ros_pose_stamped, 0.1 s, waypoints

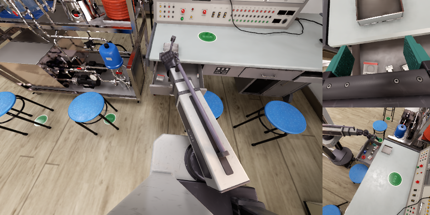R 684 185 64, 84 1 -54, 1 -100 0, 94. Camera 19 176 555, 47 4 -88, 9 -100 0
pose: {position: {x: 0.6838, y: 0.1850, z: 0.0645}, orientation: {x: -0.878, y: -0.005, z: -0.478, w: 0.004}}
gripper: {position: 0.0939}

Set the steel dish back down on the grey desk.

finished: true
